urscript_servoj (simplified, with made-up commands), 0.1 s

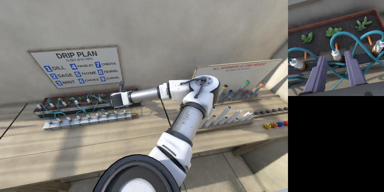R joints 52 100 -107 129 -144 66 -84, 767 58 123, 73 0 -68, 0 -100 0, 30. Torso joints 665. Base. Head -9 46. Camera 250 -12 657, 68 -11 -72, -15 -99 0
servoj([0.9133, 1.7483, -1.8715, 2.2493, -2.5084, 1.1535, -1.4747])
rq_move(185)
set_torso([0.665])
set_base([0.000, 0.000, 0.0000])
set_head([-0.1551, 0.8093])

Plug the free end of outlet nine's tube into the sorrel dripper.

servoj([0.9127, 1.8182, -1.7816, 2.3355, -2.3695, 1.2066, -1.4745])
